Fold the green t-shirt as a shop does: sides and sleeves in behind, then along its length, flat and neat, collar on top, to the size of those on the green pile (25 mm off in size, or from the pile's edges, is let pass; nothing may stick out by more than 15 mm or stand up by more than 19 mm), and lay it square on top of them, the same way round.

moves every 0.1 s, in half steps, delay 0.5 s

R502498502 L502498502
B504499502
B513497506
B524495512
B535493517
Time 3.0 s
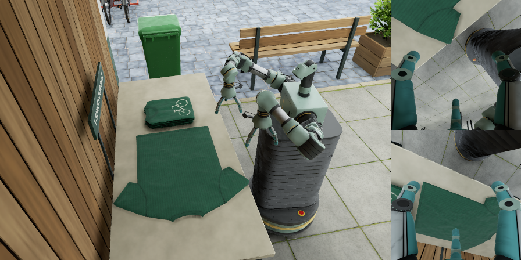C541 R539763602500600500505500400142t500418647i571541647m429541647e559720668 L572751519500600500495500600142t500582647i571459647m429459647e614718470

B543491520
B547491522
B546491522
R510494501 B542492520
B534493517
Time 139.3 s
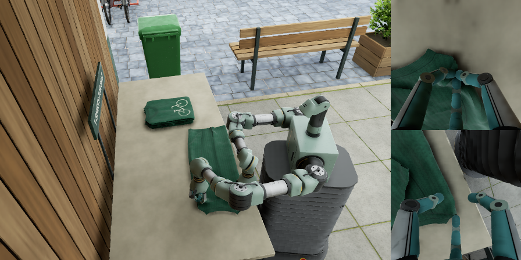C541 R557816485505600501569497428055t500464647i531518647m469518647e547752554 L493822479497599490402495483000t500507644i509496644m493498643e539749431

R501520494500512500500
R501524492500516500500
R501530492500520500500
R501532492500522500500
R501532492500522500500
R501530492500520500500
R501526492500518500500
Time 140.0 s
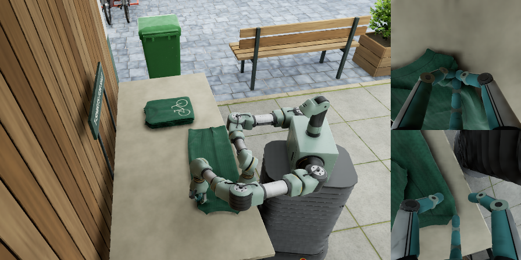C541 R556818484505600501566498425056t500464647i531518647m469518647e547753553 L493822479496599490402495483000t500507644i509496644m493498643e539750430

R501522494500516500500
R500514496
hold
hold
hold
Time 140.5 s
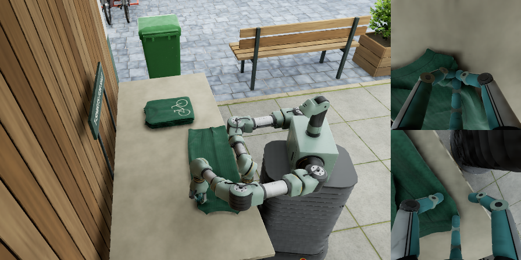C541 R556824482505600501556498417056t500464647i531518647m469518647e547759551 L493822479496599490402495483000t500507644i509496644m493498643e539750431

R500506502498500500500t500503500i498499500m499500501
R500506504t500508498i491495497m507495498
R499506506t500517495i479488492m519488493
R499506508t500526490i469482483m530482484
R499504508t500526489i472484483m528483483
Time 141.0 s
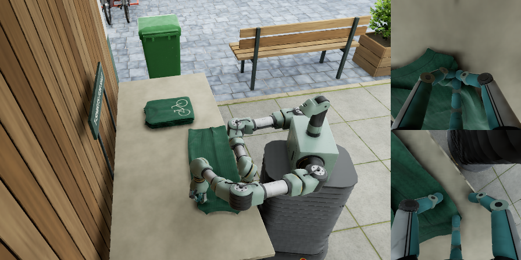C541 R556826481505600501550498413055t500463647i531518647m471518646e547760550 L493822479496599490402495483000t500507644i509496644m493498643e539750431

Rt500516494i484491492m516491492
R499498508t500504501i497499502m504498501
Rt500500502i500501504m501500503
R499498508t500497502i504504505m497502504
R499498508t500493504i510507506m491506506
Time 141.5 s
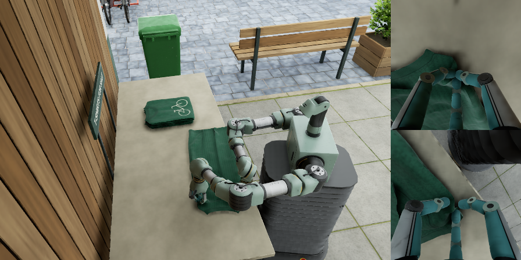C541 R555827482505600500549498413006t500483640i507504636m493504637e547761551 L493822479497599490402495483000t500507644i509496644m493498643e539750431

R499498508t500476508i507505505m493504505
R499498508t500458507i492496497m508496497
R499502508t500495499i462478480m538478480
R497506510t500507495i467481485m533481485
R497508510t500477499i497500500m504500500
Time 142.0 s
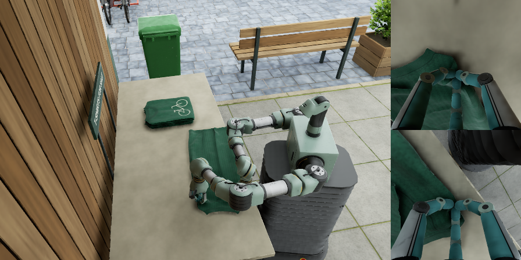C541 R555827483505600500550497413005t500486642i508504641m492504641e546761552 L493822479496599490402495483000t500507644i509496644m493498643e539749430

R497504508t500478502i511515502m489516502
R499502508t500487503m489516502
R499504510t500508502i507509502m492509502
R497504510
R499506508t500510501i498500501m500501501
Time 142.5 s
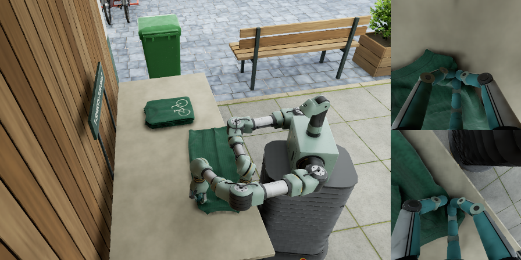C541 R554827484505600500550498413013t500475643i505493645m495493645e546761553 L493822479496599490402495483000t500507644i509496644m493498643e539750431

R499508506t500512500
R499508506t500512500i496498500m502498501
R499508506t500507498i489494495m509494496
R499508506t500514494i477487485m522486486
R501508506t500522488i469482474m531481475
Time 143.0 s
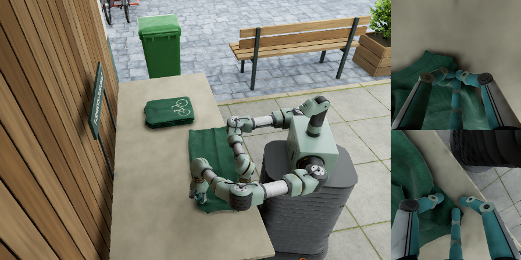C541 R553827485504600501549498413028t500465646i514508647m487508646e546760554 L493822479496599490402495483000t500507644i509496644m493498643e539750431

R501506506t500520489i472485476m528485476
R499502508t500515492i473489478m528488477
R499500508i474492480m528487477
R499500508
hold
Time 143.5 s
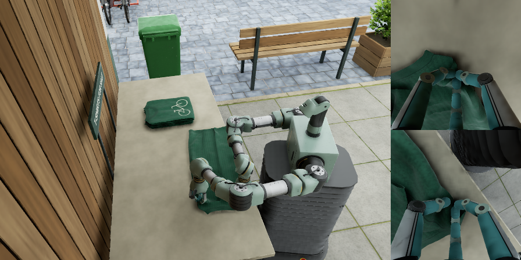C541 R553827486505600500550498413003t500483642i505499643m494500643e546760555 L493822479496599490402495483000t500507644i509496644m493498643e539750430

Ri474491479m528487476 L502498502
Ri473491479
hold
hold
R502492504498498500500t500514492i473491478 L502496502
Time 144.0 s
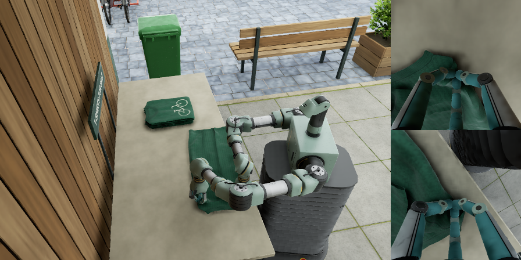C541 R552828487505600500550497413000t500486641i503496642m495500643e546761557 L493822479496599490402495483000t500507644i509496644m493498643e539750430

R502484504494498499500m529487476 L502492502498500500500
R502476504492496499500 L502490502496500500500
R502470502490496499500 L502486502
R502468502488494499500t500515492m529487475 L502484500496500502500
R502466502488494499500 L502482500496500502500
R504466502488494499500 L502480500494500501500
R504464502486496498500t500493505i501507505m500504503 L502478502492500499500
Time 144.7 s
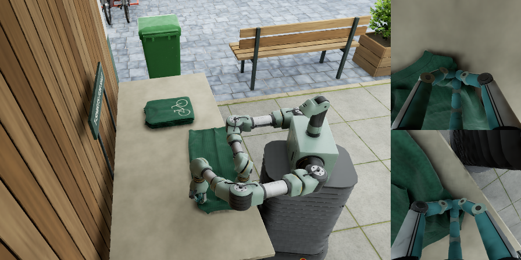C541 R552827487505600498550496414001t500486641i504495642m495499644e546761558 L493822479497599490402495483000t500507644i509496644m493498643e539749431

R502464504484496500500t500495505i499506505m502503503 L502476502488500497500
R502462504482496500500t500497504m503502502 L502474504484500496500
R502460504480494500500t500502501m503499499 L502470504482500496500
R504460504480494500500t500505500i498502499 L502466502480500496500
Rt500505500 L502474502
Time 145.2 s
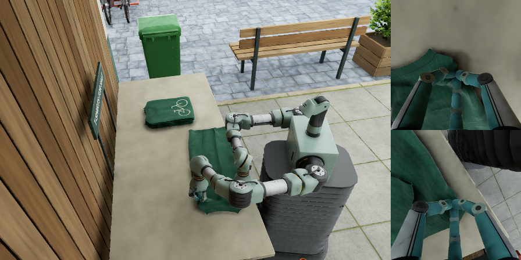C541 R552821487506599491553489416001t500486642i504495642m495499644e545759562 L493819479496599487402494483000t500507644i509496644m493498643e538747432

R504484502492498501500t500505500
Rt500505500
Rt500505500
Rt500505500
Rt500506500
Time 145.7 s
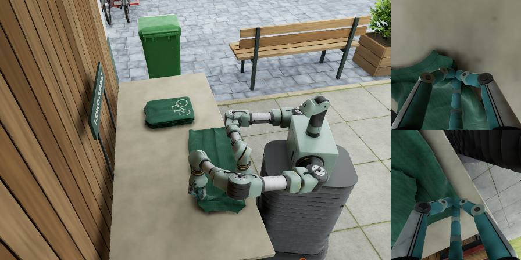C541 R552814487507598479556479420003t500485646i506500647m493503648e545759569 L493814479499597477401495484000t500507644i509496644m493498643e537742438

Rt500505498i495499497m506497497
Rt500505497i492497496m508496496
R502498502502494502500t500504497i493497496m507496496
R504496500503480506500t500502499i497498498m503498498
R504494500503466510500t500498499i502501499m498501498
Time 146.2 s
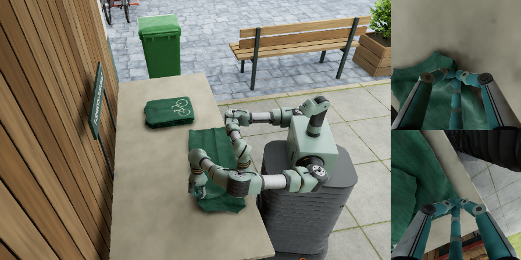C541 R552813487507597477557477421000t500490647i506502648m493503648e545759571 L493813479499597475401495484000t500507644i509496644m493498643e537741440

R504494498505456513500t500497500i503503500m497502499
R502494498505452513500t500497500i504503500m496502499
R502494498507450511500m497502500
R502492500507450511500t500497500i504502500m496502500
R502492500507450511500
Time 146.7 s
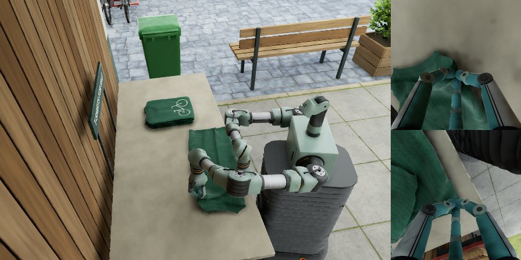C541 R552813487506597478561479424000t500491647i506503647m494504648e545759570 L493813479499597475401495484000t500507644i509496644m493498643e537741440

R504494500505450511500t500497500i503502500m497502500
R504494500505450511500
R504494500505450509500t500497500i503502500m497502500
R502494500507450509500m498501500
R502494498507450509500t500497500i503501500m497502500
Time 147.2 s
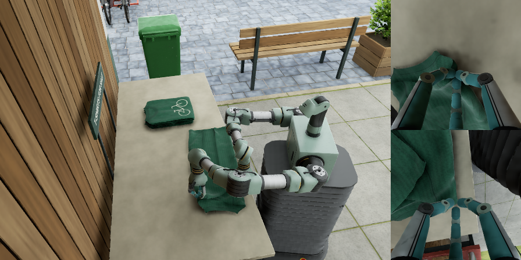C541 R552812487505599484584487447010t500487647i511506647m489506647e545753567 L493813479499597475401495484000t500507644i509496644m493498643e537741440

R504494498507450509500m498501500
R504494498507450507500t500497500i502501500m497502500
R504494500507450507500m498501500
R502494500508450505500t500497500i503502500m498501500
R502494500508450505500m498501500
